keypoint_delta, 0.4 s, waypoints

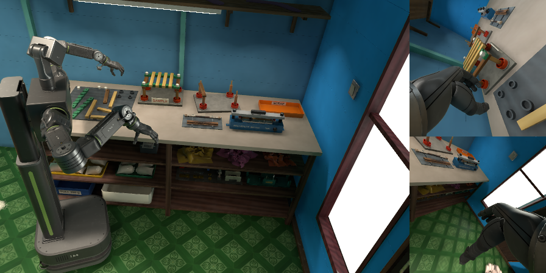R -209 909 1162, 0 100 0, 95 0 32, 81, tips 13 -10 103, 18 89 104, 3 90 105, -11 90 102, -24 88 86. L -535 992 2009, 8 94 34, -99 12 -11, 35, tips 13 -15 104, 18 -63 106, 3 -63 106, -10 -63 102, -23 -66 92. Base. Camera 1184, 5 59 80, 100 -8 0

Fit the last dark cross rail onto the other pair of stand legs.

R498499500500500500500500500 L423616521482508427483521426t500501500i500500500m500500500r500500500l500500500 B500500500
